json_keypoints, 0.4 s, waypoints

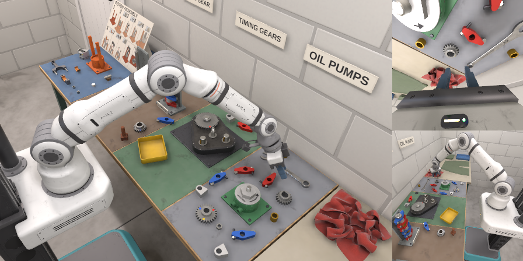R 698 -366 119, 28 -36 -89, 68 73 -8, 34. Base. Camera 0 -792 1009, 43 59 -68, 81 -58 1
{"arm": {"points": [664.4, -323.7, 226.1, 679.6, -385.9, 121.2, 716.2, -346.7, 117.0]}, "base": [0.0, 0.0, 0.000]}

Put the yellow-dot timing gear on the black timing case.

{"arm": {"points": [666.5, -361.4, 166.9, 665.1, -425.1, 59.3, 724.6, -386.9, 59.1]}}
